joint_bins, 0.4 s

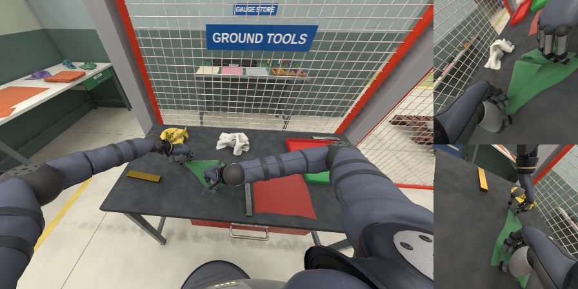R joints 65 43 -97 120 26 -61 69, 455 -87 889, 0 -1 -100, 91 41 0, 21, tips 15 29 124, 21 65 125, 4 65 125, -13 66 122, -28 68 109. L joints 79 20 -106 67 105 -33 -27, 617 16 886, 0 0 -100, -44 90 0, 15, tips 15 -33 123, 21 -63 125, 4 -65 125, -12 -66 122, -28 -68 109. Torso joints 765. Base. Head -15 45. Camera 129 -21 1479, 68 -18 -71, -26 -97 0

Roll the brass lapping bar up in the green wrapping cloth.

130 129 120 115 136 161 96 59 128 128 128 128 128 128 128 128 128 128 128 128 128 128 128 120 120 131 115 129 128 121 59 128 128 128 128 128 128 128 128 128 128 128 128 128 128 128 128 128 128 128 128 128
